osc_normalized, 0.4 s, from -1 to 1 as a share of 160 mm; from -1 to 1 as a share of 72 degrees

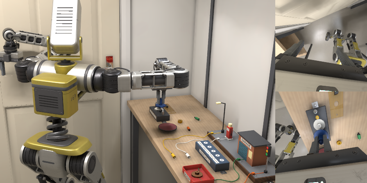R 422 -344 95, 0 0 -100, 56 -83 0, 15. L 169 384 245, 0 0 -100, 0 -100 0, 110. Base. Camera -1456 -842 846, 89 30 -34, 32 -95 1

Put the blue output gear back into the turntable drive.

[-0.001, 0.000, -0.059, 0.000, 0.000, 0.000, 0.99, 0.000, 0.000, 0.000, 0.000, 0.000, 0.000, -1.00, 0.000, 0.000, 0.000]
